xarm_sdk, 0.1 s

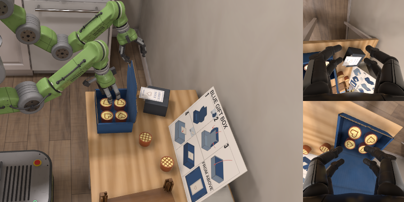R 517 -68 169, 27 2 -96, -36 93 -8, 51, tips 19 -33 146, 18 33 146, -18 34 146, -18 -34 146. L 660 179 179, 44 -17 -88, 90 14 42, 58, tips 19 37 146, 18 -37 146, -18 -37 146, -18 37 146. Base. Camera 360 -1131 1264, 22 67 -71, 98 -16 14
right.set_servo_cartesian([517.3, -68.5, 169.2, -175.4, 15.2, -157.6])
right.set_gripper_position(342)
right.move_thumb(18.8, -33.4, 146.3)
right.move_index(18.4, 33.4, 146.3)
right.move_middle(-18.4, 33.5, 146.1)
right.move_ring(-18.4, -33.6, 146.1)
left.set_servo_cartesian([660.2, 179.1, 179.4, 154.6, 12.5, 92.9])
left.set_gripper_position(388)
left.move_thumb(18.9, 37.1, 146.2)
left.move_index(18.4, -36.6, 146.0)
left.move_middle(-18.4, -36.7, 146.4)
left.move_ring(-18.4, 36.8, 146.4)
base.move(0.0, 0.0, 0.0)

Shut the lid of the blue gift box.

right.set_servo_cartesian([524.7, -63.9, 224.0, -167.8, 17.0, -137.0])
right.set_gripper_position(345)
right.move_thumb(18.8, -33.9, 146.3)
right.move_index(18.4, 32.9, 146.4)
right.move_middle(-18.4, 33.3, 146.2)
right.move_ring(-18.4, -33.7, 146.2)
left.set_servo_cartesian([660.3, 179.3, 179.4, 154.6, 12.5, 92.9])
left.set_gripper_position(392)
left.move_thumb(18.9, 37.3, 146.2)
left.move_index(18.4, -36.9, 146.1)
left.move_middle(-18.4, -37.0, 146.4)
left.move_ring(-18.4, 37.2, 146.4)
base.move(0.0, 0.1, 0.0)
